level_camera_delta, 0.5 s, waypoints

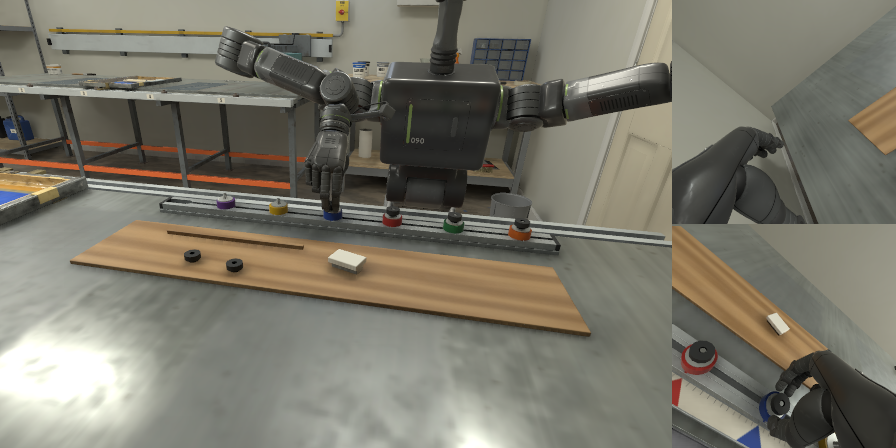R 2 290 729, -1 100 1, -20 0 -98, 30, tips 15 24 125, 23 69 125, 6 70 126, -10 40 66, -21 39 59. L 563 3 581, -1 100 0, 20 0 98, 96, tips 15 12 123, 21 -106 124, 4 -106 125, -13 -107 122, -28 -104 102. Base. Camera 337, 1 42 91, 100 -2 0

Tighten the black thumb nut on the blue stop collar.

R498500500500421499501t500500500i500500500m500500500r500500500l500500500 L499500500500500500500 B500500500
